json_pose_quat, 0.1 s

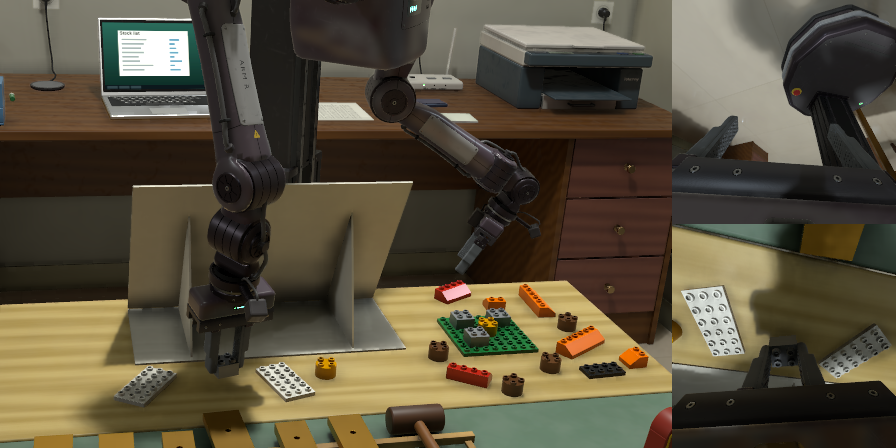R 59 -549 783, -13 11 -99, -62 -78 0, 30. L 184 349 644, -46 -19 -87, 21 -97 10, 110. Base. Camera 642 -1711 1472, -33 88 -34, 93 37 6
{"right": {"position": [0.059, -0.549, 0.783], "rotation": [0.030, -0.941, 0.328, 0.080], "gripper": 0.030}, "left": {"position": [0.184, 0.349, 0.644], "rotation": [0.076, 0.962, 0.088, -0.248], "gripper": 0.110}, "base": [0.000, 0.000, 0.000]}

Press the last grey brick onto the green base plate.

{"right": {"position": [0.071, -0.538, 0.812], "rotation": [0.030, -0.940, 0.330, 0.080], "gripper": 0.000}, "left": {"position": [0.185, 0.349, 0.643], "rotation": [0.077, 0.962, 0.087, -0.247]}}
